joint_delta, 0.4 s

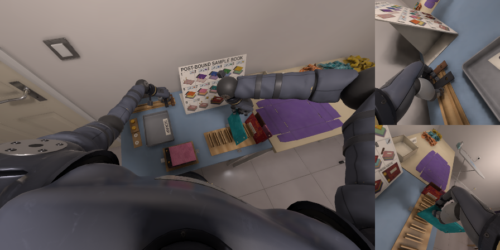R joints 90 21 -113 103 67 -101 148, 490 -140 221, -4 -3 -100, 43 -90 2, 0, tips 14 38 124, 19 53 125, 6 53 125, -10 40 61, -20 38 54. L joints 33 25 -21 49 67 -55 -80, 615 296 19, 15 8 -99, -49 87 0, 10, tips 15 -30 125, 15 -66 125, 7 -43 73, -10 -40 65, -21 -39 58. Torso joints 845. Base. Head 13 63. Camera 111 16 736, 44 10 -89, 23 -97 0

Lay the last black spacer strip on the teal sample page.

R467660599535555644465500t505530486i500483492m499487493r500500500l501500500 L406562508712473469629490t501493498i501506499m500500496r500500496l501499496 B500500500
